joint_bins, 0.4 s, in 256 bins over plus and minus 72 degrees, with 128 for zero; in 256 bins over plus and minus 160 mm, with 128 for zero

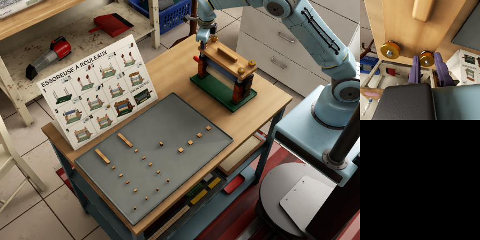R joints -32 42 -27 85 3 67 133, 615 158 207, 1 0 -100, -48 88 0, 26. Torso joints 554. Base. Camera -169 1056 1168, 45 -43 -78, -69 -72 0

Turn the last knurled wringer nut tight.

129 128 128 128 128 129 127 128 128 128 128 128
